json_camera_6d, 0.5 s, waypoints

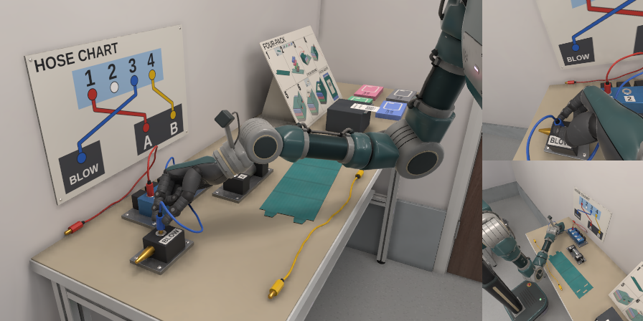R -139 97 752, -42 84 -35, -84 -20 50, 1, tips 15 35 125, 16 58 127, 7 45 63, -10 43 56, -22 42 51. Base. Camera 488, 0 -90 -43
{"arm": {"position": [-0.139, 0.097, 0.752], "rotation": [-0.350, -0.506, -0.788, -0.840, -0.204, 0.504], "gripper": 0.001, "thumb": [0.015, 0.035, 0.125], "index": [0.016, 0.058, 0.127], "middle": [0.007, 0.045, 0.063], "ring": [-0.010, 0.043, 0.056], "little": [-0.022, 0.042, 0.051]}, "base": [0.000, 0.000, 0.000]}

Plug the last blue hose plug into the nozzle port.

{"arm": {"position": [-0.139, 0.103, 0.753], "rotation": [-0.331, -0.498, -0.801, -0.840, -0.231, 0.491], "gripper": 0.000, "thumb": [0.019, 0.068, 0.109], "index": [0.023, 0.023, 0.109], "middle": [0.007, 0.045, 0.063], "ring": [-0.010, 0.044, 0.056], "little": [-0.021, 0.041, 0.051]}, "base": [0.000, 0.000, 0.000]}
